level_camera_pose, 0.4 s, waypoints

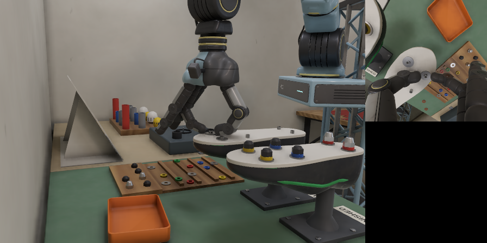R 62 148 672, 0 100 0, -87 0 49, 20, tips 0 -23 158, 30 110 169, 0 20 160, -30 112 168. Camera 316, 0 18 98, 100 -1 0
R516537418500600500413500549020t500500500i500500500m500500500r500500500

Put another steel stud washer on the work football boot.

R515535418500600500413500549026t500498500i500502499m500504501r500499500
